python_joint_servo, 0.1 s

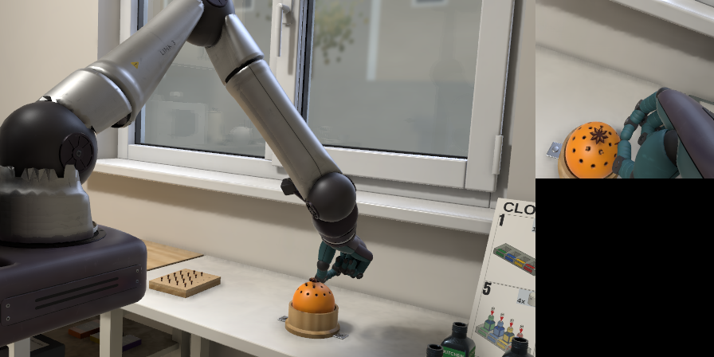R joints -1 54 -38 107 -65 -54 80, 559 -133 100, 12 34 -93, 99 -15 7, 0, tips 18 38 106, 19 53 108, 7 44 65, -10 42 57, -22 41 52. Torso joints 692. Base. Camera -366 -612 410, 82 56 -12, 56 -82 5
arm.servo_j([-0.023, 0.945, -0.671, 1.867, -1.138, -0.943, 1.396])
arm.gripper.move(0.000)
arm.move_thumb(0.018, 0.038, 0.106)
arm.move_index(0.019, 0.053, 0.108)
arm.move_middle(0.007, 0.044, 0.065)
arm.move_ring(-0.010, 0.042, 0.057)
arm.move_little(-0.022, 0.041, 0.052)
torso.move(0.692)
base.move(0.000, 0.000, 0.000)

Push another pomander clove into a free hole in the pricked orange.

arm.servo_j([-0.026, 0.956, -0.664, 1.863, -1.123, -0.938, 1.389])
arm.move_thumb(0.018, 0.041, 0.104)
arm.move_index(0.020, 0.049, 0.106)
arm.move_little(-0.021, 0.041, 0.053)
